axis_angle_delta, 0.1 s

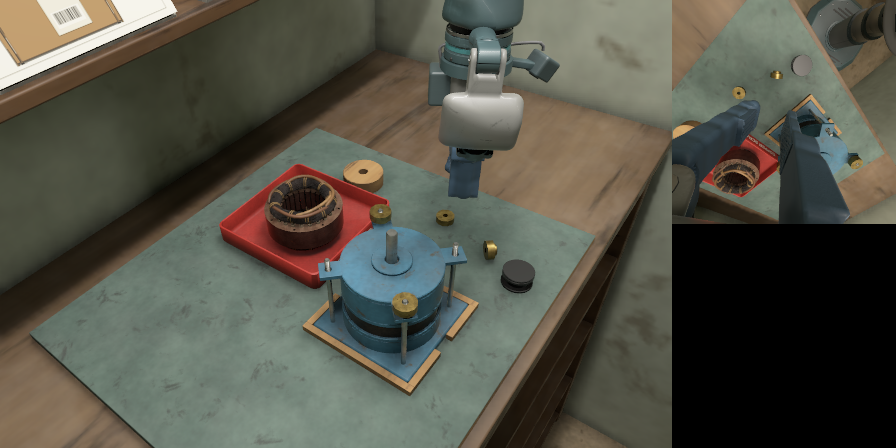R 441 -346 139, -1 13 -99, -16 98 13, 31. Camera 412 180 545, 25 -71 -66, -96 -28 -6

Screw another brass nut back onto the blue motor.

position: -1.5 -0.7 -1.3; rotation: 0.00 0.02 1.00 25.5
